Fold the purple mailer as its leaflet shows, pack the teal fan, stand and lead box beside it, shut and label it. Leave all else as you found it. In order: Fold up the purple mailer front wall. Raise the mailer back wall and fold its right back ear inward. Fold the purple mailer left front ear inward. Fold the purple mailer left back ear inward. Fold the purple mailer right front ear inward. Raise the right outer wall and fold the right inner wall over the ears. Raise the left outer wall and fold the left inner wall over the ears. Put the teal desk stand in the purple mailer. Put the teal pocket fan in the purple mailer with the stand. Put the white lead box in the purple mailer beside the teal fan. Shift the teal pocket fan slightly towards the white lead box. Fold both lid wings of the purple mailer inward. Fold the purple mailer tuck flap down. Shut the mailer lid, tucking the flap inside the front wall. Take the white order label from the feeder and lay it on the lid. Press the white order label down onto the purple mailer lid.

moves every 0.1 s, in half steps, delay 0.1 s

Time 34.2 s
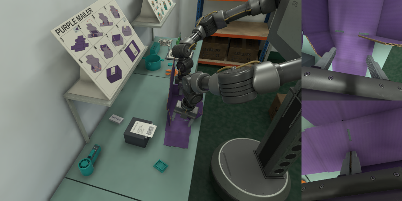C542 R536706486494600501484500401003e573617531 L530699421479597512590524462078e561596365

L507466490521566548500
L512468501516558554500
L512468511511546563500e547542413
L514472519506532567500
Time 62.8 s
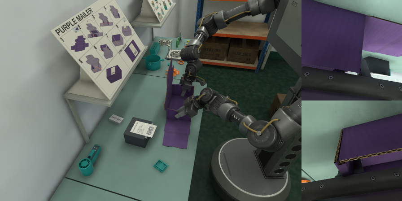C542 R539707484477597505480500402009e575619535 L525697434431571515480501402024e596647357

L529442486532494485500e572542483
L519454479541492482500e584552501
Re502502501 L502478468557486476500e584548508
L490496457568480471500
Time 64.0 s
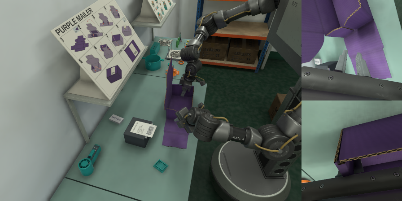C542 R538707485477597505480500402009e575618535 L524690412473580553557558442021e601649352

L484516448504450433497e419410477
L487514452504442440497e443428481
R498516503501500506500 L490514457502434448497e463446480
L491514460501430452497e479460478
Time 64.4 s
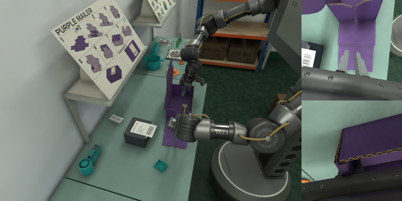C542 R538707485477597505480500402009e575618535 L521693402492586551592525471015e583630347

L490514462501426455497e485470483
L489516463503426456497
L491516467503426456497
L493518471506426456500
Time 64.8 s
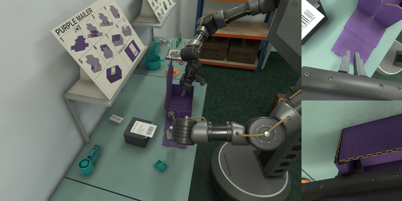C542 R538707485477597504480500402009e575618535 L519696394494587549598495521008e580624344

L492520473508426457497
L494522474506426458500
L494522477506426458500
L495522479506426458500
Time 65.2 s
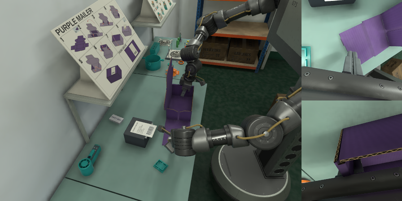C542 R538707485477597505480500402009e575618535 L518700388495586550569467565000e579624346

L492522480509424458500
L494520481508432464500
L495514489505460479500
L498506496501484491500
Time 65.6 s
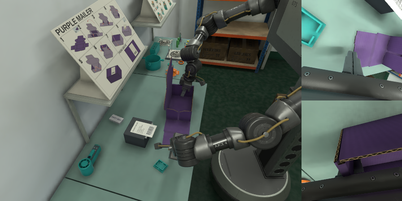C542 R538707485477597505480500402009e575618535 L518703384493585552520450584000e579625347

hold
hold
hold
hold
hold
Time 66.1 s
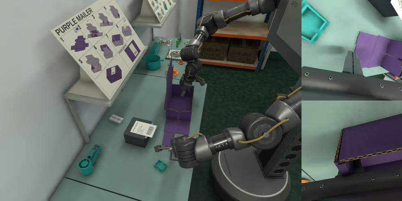C542 R538707485477597504480500402009e575618535 L518704384493585552517450585000e579625348

L502500501
hold
hold
hold
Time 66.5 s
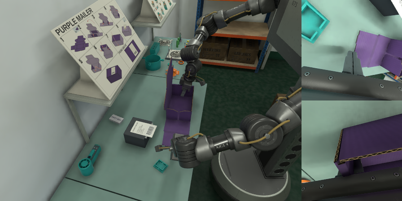C542 R538707485477597505480500402009e575618535 L518703384493585552517450585000e580626347

R501516503487500508490 L498500513
R499516504476500510500 L499500523500502500500
R499516504478500511500 L500500532
L500496532500500500506
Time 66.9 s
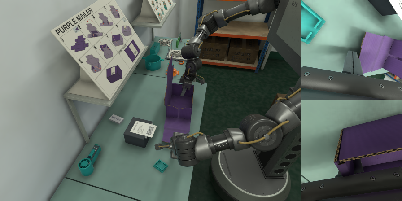C542 R538707485475597494480489403009e577618541 L518703387493585552518450585000e580626348

L502476526
R499516502 L502454518504500498527
L501442520508500498500e502492479
R499516502501500506500 L505446535514502497536e497488483
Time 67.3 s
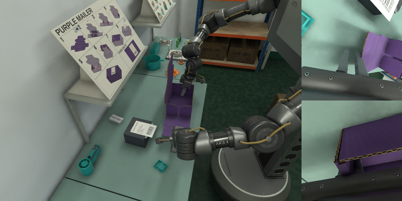C542 R538707485474596493480488403009e579619544 L519697391493584553517449584024e581628347

L506462538515502496500e499488487
L506480538518500495529e498494496
L506496541518500495500e499500502
L508504549519500496500e500506507
